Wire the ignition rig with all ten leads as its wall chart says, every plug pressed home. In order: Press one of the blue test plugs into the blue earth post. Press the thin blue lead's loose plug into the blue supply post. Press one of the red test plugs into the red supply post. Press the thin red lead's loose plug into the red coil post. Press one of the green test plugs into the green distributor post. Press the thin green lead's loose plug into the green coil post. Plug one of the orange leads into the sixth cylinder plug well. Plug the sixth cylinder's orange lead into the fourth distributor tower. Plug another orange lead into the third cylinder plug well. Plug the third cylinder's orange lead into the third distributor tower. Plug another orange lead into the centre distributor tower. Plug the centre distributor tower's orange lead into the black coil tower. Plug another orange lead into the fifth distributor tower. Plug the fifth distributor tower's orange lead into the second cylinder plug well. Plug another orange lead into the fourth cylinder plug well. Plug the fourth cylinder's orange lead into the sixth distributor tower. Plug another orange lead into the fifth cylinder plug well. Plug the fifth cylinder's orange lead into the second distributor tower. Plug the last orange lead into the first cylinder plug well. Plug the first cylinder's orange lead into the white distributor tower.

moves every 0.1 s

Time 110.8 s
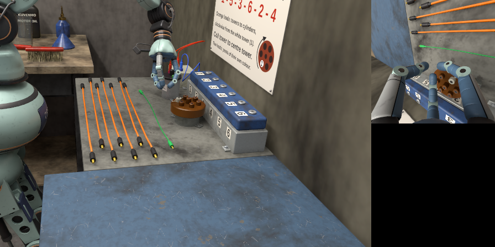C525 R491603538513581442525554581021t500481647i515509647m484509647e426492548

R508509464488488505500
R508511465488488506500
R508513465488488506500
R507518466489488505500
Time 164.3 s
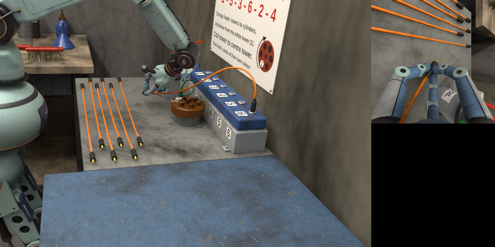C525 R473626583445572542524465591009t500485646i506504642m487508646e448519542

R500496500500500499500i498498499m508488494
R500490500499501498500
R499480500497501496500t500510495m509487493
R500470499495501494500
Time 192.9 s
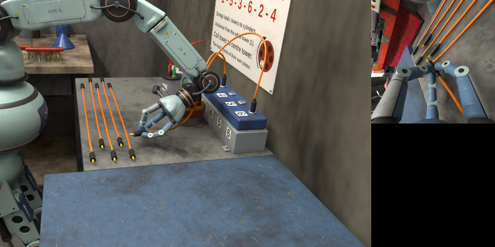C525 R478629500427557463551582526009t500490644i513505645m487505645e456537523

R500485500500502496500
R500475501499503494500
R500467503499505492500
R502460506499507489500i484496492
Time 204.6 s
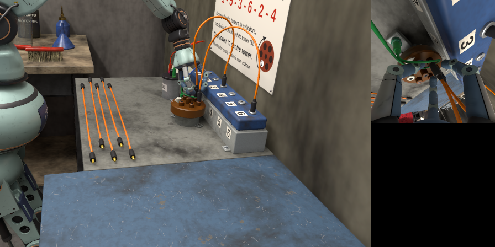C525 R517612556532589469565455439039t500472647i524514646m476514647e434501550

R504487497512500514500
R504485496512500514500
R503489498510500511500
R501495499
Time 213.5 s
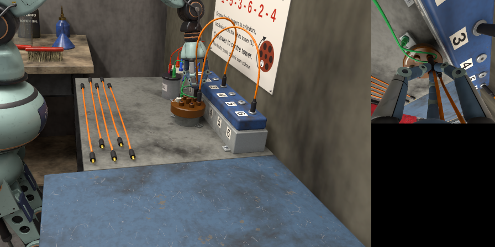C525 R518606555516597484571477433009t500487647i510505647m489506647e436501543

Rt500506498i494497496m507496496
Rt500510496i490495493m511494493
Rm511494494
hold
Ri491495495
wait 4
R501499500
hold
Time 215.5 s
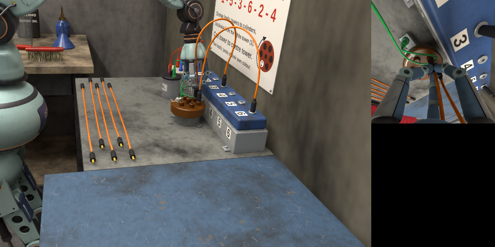C525 R518608556517597484571477433005t500492645i509506646m490507646e436502543

Rm507494496
hold
hold
R501514499
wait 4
R501515499
hold
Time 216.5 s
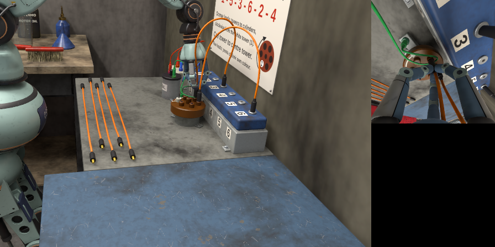C525 R518608556517597484571476434006t500492644i509507646m490508646e436502543

hold
hold
hold
R500516499
R500517499
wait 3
R500509498t500501500i495495497m506494497
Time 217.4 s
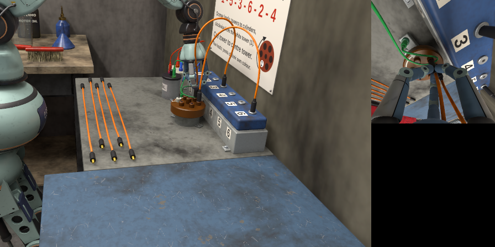C525 R518608556518597484571476434006t500492644i509507646m490509646e436502543

R500503498t500496501i500498499m501496499
R501503499t500489502i507502501m494501501
Rt500487502i509504501m492503501
R500504500t500487502i510505501m491504501
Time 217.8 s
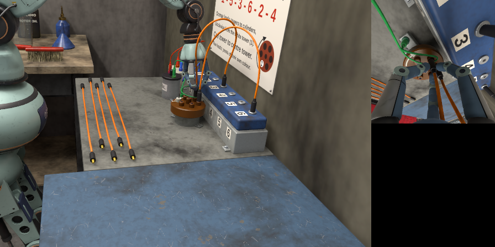C525 R518608556516597484571477434020t500481646i515509646m485509646e436502543

Rt500493501i506503501
Rt500499500i502501500m498501500
hold
hold
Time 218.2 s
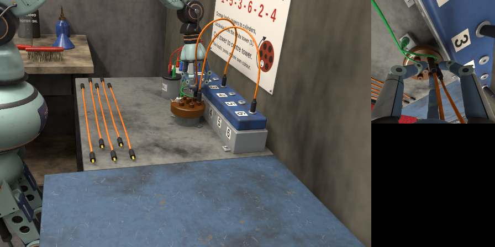C525 R518608556516597484571477434028t500478647i519511646m481511647e436502543

hold
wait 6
R500505500
R500508500
R500506499
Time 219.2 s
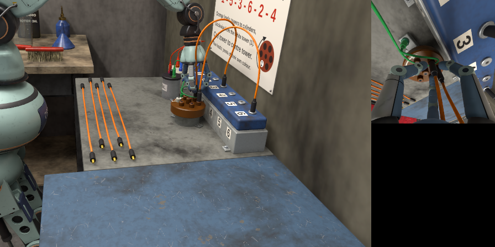C525 R518610556516597484571477434028t500478647i519511646m481511647e437502543

hold
R500500499
R501500499t500505500i496498500m504498500
hold
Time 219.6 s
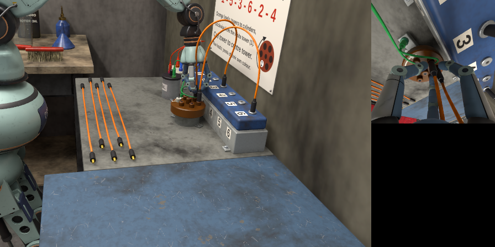C525 R518610555516597484571477434024t500481647i517510646m483510647e437503543

Rt500505500i496498500m504497500
Rt500505500i496498500m505497500
Rt500505500i496498500m505497500
Rt500501500i496497500m505497500
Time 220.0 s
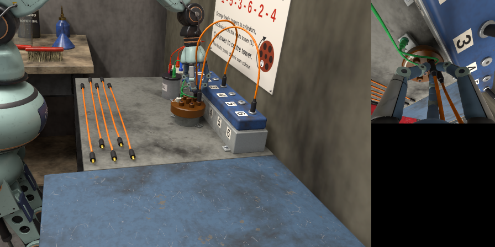C525 R518610555516597484571477434014t500485647i513508647m487507647e437503543

Rt500499500i496497500m501500500
Rt500505497i495497497m506496496
Rt500514493i486492491m516491490
Rt500518491i482490487m520488486
Rt500516492i483490489m519489488
Ri483490489m519489488
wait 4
R500499499
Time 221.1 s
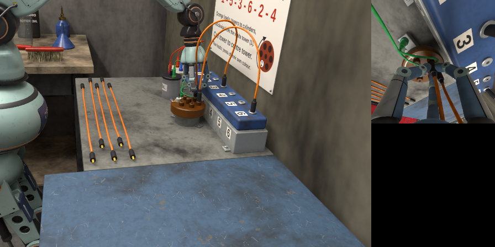C525 R518610555516597484571477433010t500487646i511507646m488507646e437503543

hold
hold
R500496500t500518490i479488485m522486484
R500493500t500520489i477487483m525485482
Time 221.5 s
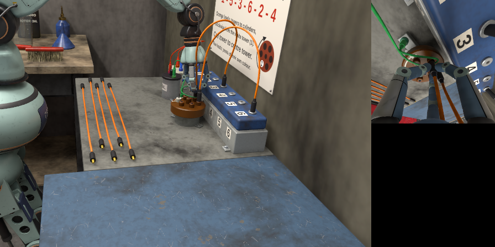C525 R518610555516597484571477433010t500487646i511506646m488507646e437503543

R500489500t500521488i476487482m526485481
R500487500
R500490500
R500490500t500515492i483490488m519488487
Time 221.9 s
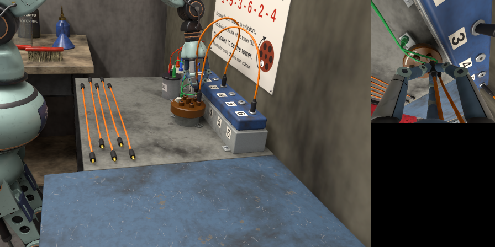C525 R519606555517597484571477433010t500487646i511506646m489507646e436501543

R500477500t500514493i483490489m519488488
R499467500
R499476500
hold
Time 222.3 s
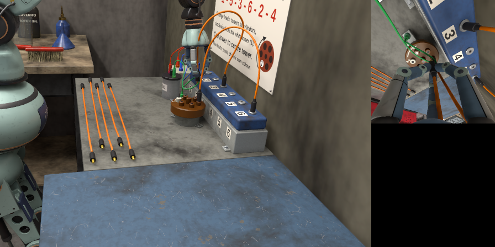C525 R518595555517597484571477434010t500487646i511506646m488506646e432497542

hold
R500501500
hold
hold
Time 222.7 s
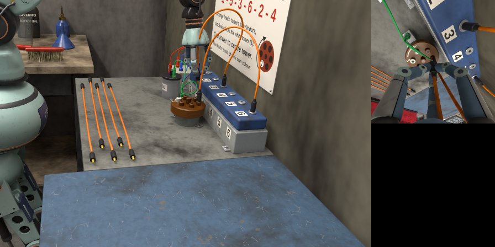C525 R519595555516597484571477434010t500487646i511506646m488506646e432497542

hold
hold
Rt500514493i484491490m518488488
Rt500513494i486492492m516489490
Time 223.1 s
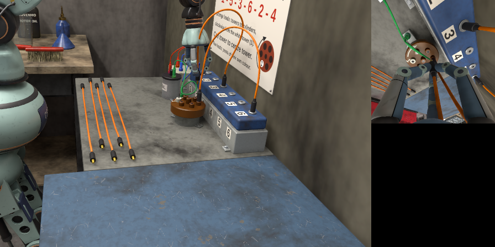C525 R519595555516597484571477434010t500487646i511506646m488506646e432497542

Rt500512494i487493492m515490490
Ri487493493m515490491
Rt500511494i488494493m514491491
Rt500511495m514491492
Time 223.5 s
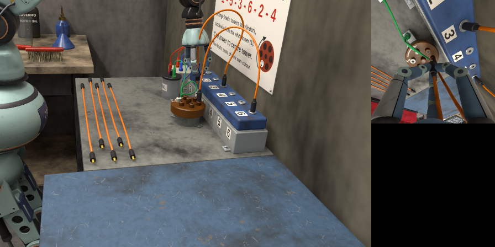C525 R519595555516597484571477434011t500487646i511507646m488506647e432497542

Rm513491492
Ri489494494
hold
R500499499t500510495
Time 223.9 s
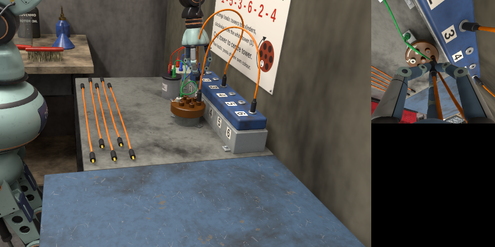C525 R519595555516597484571477434011t500487647i511507646m488506647e432497542

R499495498501500503500
R497491497501500506500
R491491494501500506500
R486494493501500504500
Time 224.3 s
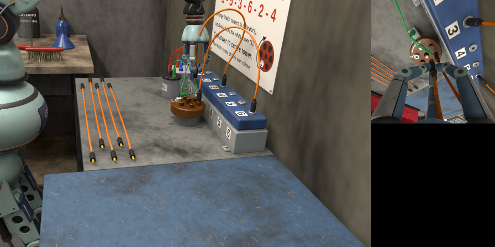C525 R516592553509599486572483433011t500487647i511507646m488506647e432496541

R483502494501500502500
R485510495
R489516497
R494519500
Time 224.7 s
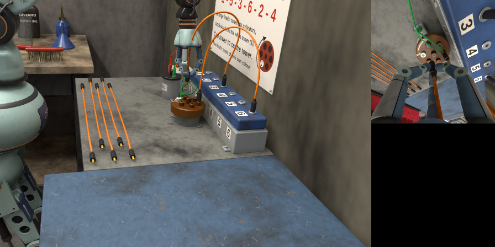C525 R510597552508599486573484433011t500487647i511507646m488506647e430493539

R497520503
R500519505
R504515510
R510508514
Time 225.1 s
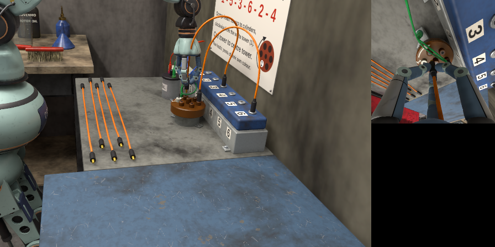C525 R511604555508599486573485433011t500487647i511507646m488506647e433497541

R513504515
R514502515m513493493
R513502517
R510503519
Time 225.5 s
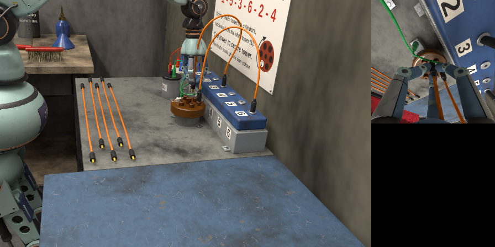C525 R516605561508599486573485433011t500487647i511507646m488507647e437503545

R506503520
R502502520
R498501521
R496501521
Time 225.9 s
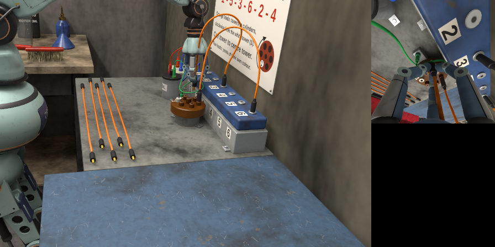C525 R517606571508599486573484433011t500487647i511507646m488507647e438507549

R494501520
R492500519
R490500518
R488500517
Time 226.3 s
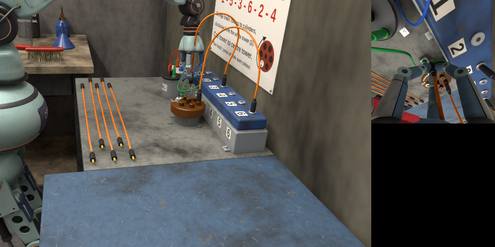C525 R513606579508599486573484433011t500487647i511507646m488507647e437507553

R490500514
R493500510
R496500505
R498500503
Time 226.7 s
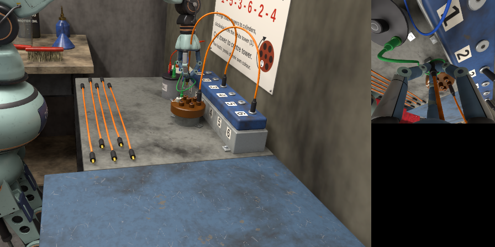C525 R511606583509599486573484433011t500487646i511507646m488507647e435506556

hold
hold
hold
R497500506
R494499512
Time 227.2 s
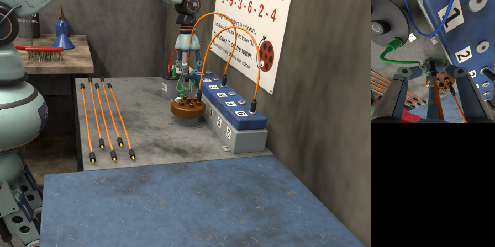C525 R510606584508599486573484433011t500487646i511507646m488507647e435506556

R494495514
R496489512
R498482506
R500478500
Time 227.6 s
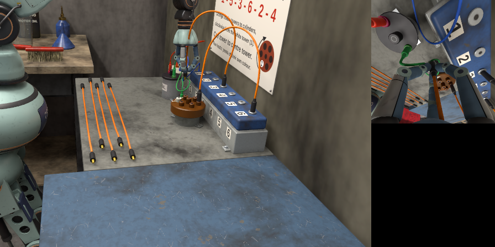C525 R508602589509599486573484433011t500487646i511507646m488507647e433505558

R501477497
R502477496
R503478493
R504479490
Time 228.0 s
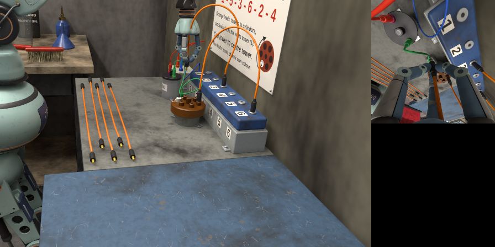C525 R509592587509599486573484433011t500487647i511507646m488507647e431501556

R506483486
R508487483
R508490481
R508492481
